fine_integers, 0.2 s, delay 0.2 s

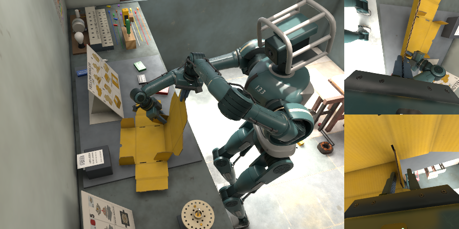R 499 -96 73, -58 0 -81, 0 -100 0, 30. L 419 -21 288, 21 0 -98, 98 1 21, 2. Base. Camera 545 846 1148, -6 -67 -74, -100 7 2
49913,-9551,7315,-29903,20,9606,3010,41853,-2135,28761,20936,21227,2251,210,0,0,0

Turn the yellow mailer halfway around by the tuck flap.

52037,-13312,14019,-30132,34,8803,3010,42126,-2165,28183,21516,21817,1014,4,0,1,-2
